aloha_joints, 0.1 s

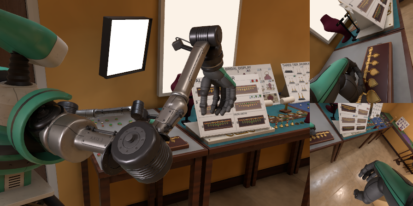R joints 126 85 -78 100 -88 102 -166, 419 -442 338, -19 0 -98, 98 0 -19, 36, tips 15 21 124, 21 72 125, 4 72 125, -12 73 122, -27 75 109. L joints 67 6 -64 78 14 -91 73, 605 -26 30, 6 2 -100, -95 -30 -7, 0, tips 17 -41 105, 20 -51 107, 7 -44 66, -10 -40 59, -21 -39 54. Torso joints 220. Base. Camera -219 -862 600, 67 67 -31, 71 -70 2
[1.161, 0.106, -1.121, 1.359, 0.239, -1.585, 1.281, 0.00, 0.017, -0.041, 0.105, 0.020, -0.051, 0.107, 0.007, -0.044, 0.066, -0.010, -0.040, 0.059, -0.021, -0.039, 0.054, 2.196, 1.485, -1.368, 1.737, -1.533, 1.783, -2.891, 0.38, 0.015, 0.021, 0.124, 0.021, 0.072, 0.125, 0.004, 0.072, 0.125, -0.012, 0.073, 0.122, -0.027, 0.075, 0.109, 0.220, 0.000, 0.000, 0.000]

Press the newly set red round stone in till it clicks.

[1.166, 0.105, -1.118, 1.361, 0.241, -1.592, 1.278, 0.00, 0.020, -0.050, 0.099, 0.022, -0.043, 0.100, 0.007, -0.044, 0.067, -0.010, -0.040, 0.059, -0.021, -0.039, 0.054, 2.195, 1.485, -1.368, 1.737, -1.533, 1.783, -2.891, 0.38, 0.015, 0.020, 0.124, 0.021, 0.073, 0.125, 0.005, 0.072, 0.125, -0.012, 0.073, 0.122, -0.027, 0.075, 0.109, 0.220, 0.000, 0.000, 0.000]
